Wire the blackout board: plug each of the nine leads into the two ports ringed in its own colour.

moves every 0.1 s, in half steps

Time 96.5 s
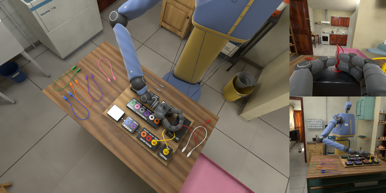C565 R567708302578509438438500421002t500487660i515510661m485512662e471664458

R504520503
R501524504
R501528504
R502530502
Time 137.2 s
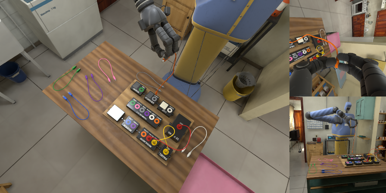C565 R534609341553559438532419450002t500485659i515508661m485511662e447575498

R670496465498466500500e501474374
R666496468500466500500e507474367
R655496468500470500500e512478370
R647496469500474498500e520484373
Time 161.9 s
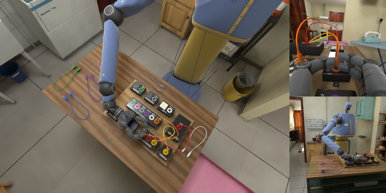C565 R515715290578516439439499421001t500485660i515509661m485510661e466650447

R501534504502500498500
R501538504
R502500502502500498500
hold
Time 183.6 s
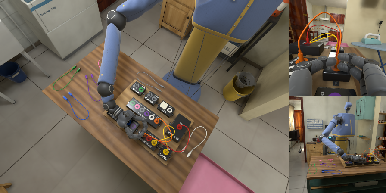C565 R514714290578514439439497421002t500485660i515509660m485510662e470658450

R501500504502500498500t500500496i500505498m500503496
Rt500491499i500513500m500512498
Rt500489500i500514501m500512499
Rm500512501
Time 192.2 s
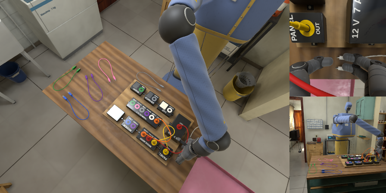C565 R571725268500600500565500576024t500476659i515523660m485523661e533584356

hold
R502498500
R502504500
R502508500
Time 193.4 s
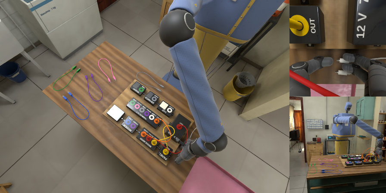C565 R572731268500600500566500576024t500476659i515523660m485523661e534588356

R509498496m500500499
R511498494
R511498494
R511496494
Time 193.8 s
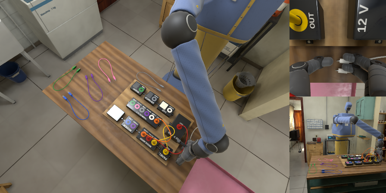C565 R573731267500600500565500576024t500476659i515523660m485523660e536589355

R513496495
R513498495
R513498495
R511498494
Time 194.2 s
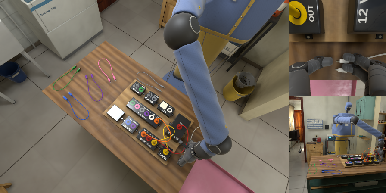C565 R575731265500600500565500576024t500476659i515523660m485523660e538589354

R511498494
R511498494
R511498494
R511498494
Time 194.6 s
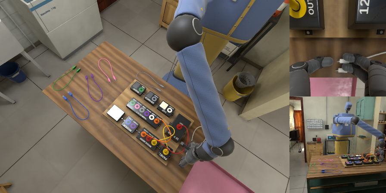C565 R577731263500600500566500576024t500476659i515523660m485523660e541590353

R511498494
R509498498
hold
Rm500500501
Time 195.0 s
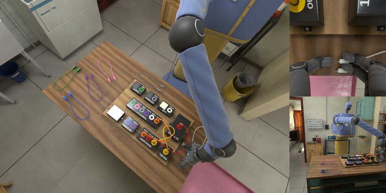C565 R579731262500600500565500576024t500476659i515523660m485523660e542591353

hold
hold
R502482500i500500499
R502466500m500499500
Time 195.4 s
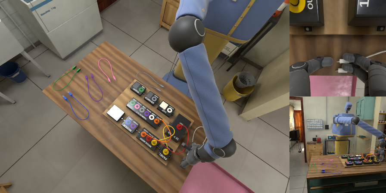C565 R579730262500600500565500576024t500476659i515523660m485523661e542590353

R502446500
R504434503i500500501e502458500
R504430503i500500501
R504440503m500501500
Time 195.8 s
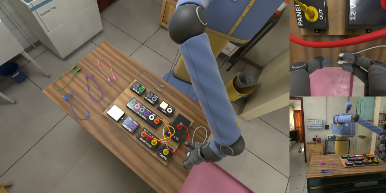C565 R578717262500600499565501576024t500476659i515523660m485522660e540580354

R504466503
hold
hold
R502498500
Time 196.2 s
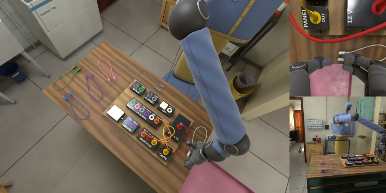C565 R579713262500600500565500576024t500476659i515523660m485523661e539578354

R502496500500502500500
R502496502500512500500
R502496502498524502500
R502498500495548503500
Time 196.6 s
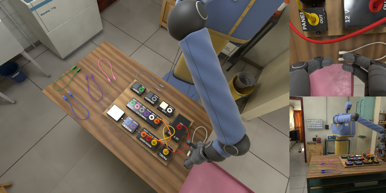C565 R579713262500600500570500572024t500476659i515523660m485523661e539578354

R502498500493568503500
R500500502493582503500
R500498500491586502500e491534502
R500498500489590502500
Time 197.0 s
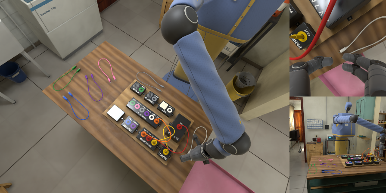C565 R578713262496600495598505519024t500476659i515523660m485523661e534584355

R502498500490588500500
R502500500488588498500
R500502500488588498500e493538505
R498510500490576498500
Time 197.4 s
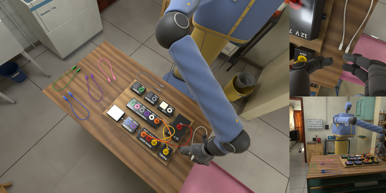C565 R577714261492599491590503456024t500476659i515523660m485523661e531592357

R502518500492558498500
R504520503496536499500
R502512500498516502500
hold
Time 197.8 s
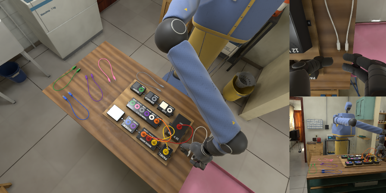C565 R577717261490599490573500432024t500476659i515523660m485523661e531597357

hold
hold
hold
hold
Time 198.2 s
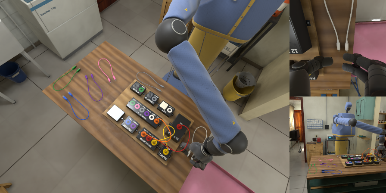C565 R577718261490599490572500431024t500476659i515523660m485523661e532597357

hold
hold
hold
R510506502500506500500t500502499i500498499m500498499
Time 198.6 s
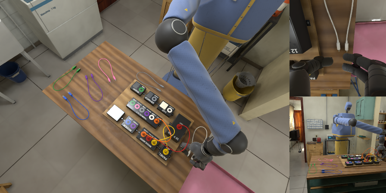C565 R577718261490599490573500431024t500476659i515523660m485523661e532597357

R518514502500512500500t500509496i500493497m500492497
R530518502500520500500t500504498i500496498m500496498
R539514500498528500500t500510495i500491496m500491496
R544516503498532500500t500497503i500502502m500502502e546522483
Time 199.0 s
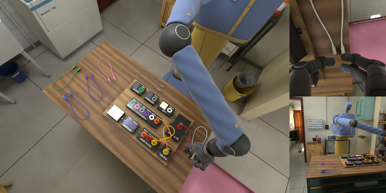C565 R581721261489599491564500424013t500482656i515518658m485518658e537601355

R540516502500532500500t500496503e550524484
R533514501500524500500
R522516500500516500500i500502501
R512520502500508500500
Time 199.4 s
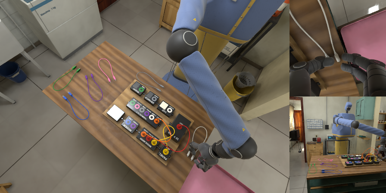C565 R589725261487599493547500411018t500479659i515520660m485520660e544605353

R505520503
R502516502
R502512500
R502510500
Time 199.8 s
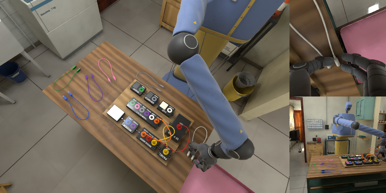C565 R589729261488599493546500411018t500479659i515520660m485520660e545608353

R502506502
R504502503
hold
hold
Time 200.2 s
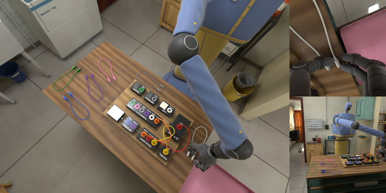C565 R589730261488599493546500411018t500479659i515520660m485520660e545609353

hold
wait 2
R502500500
hold
R502500502
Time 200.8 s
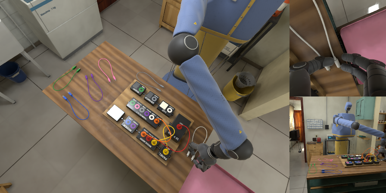C565 R589730261488599493546500411018t500479659i515519660m485520660e546609353

hold
hold
Rt500505500i500496501m500495500
Rt500506500i500495500
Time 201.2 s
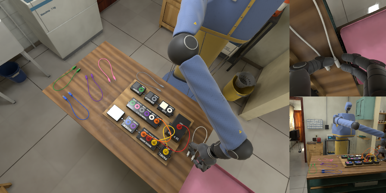C565 R589730261488599493546500411017t500480659i515519660m485519660e545609353

Rm500495500
Rt500504500i500495500m500494499
R502502500t500498500i500496501m500494500
Ri500496501m500500499
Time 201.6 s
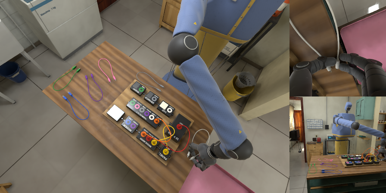C565 R589731261488599493546500411006t500484659i515513660m485513660e546609353

Ri500496501
Ri500495501
Rt500503498i500499499m500497499
R501502504t500511495i500495497m500491497
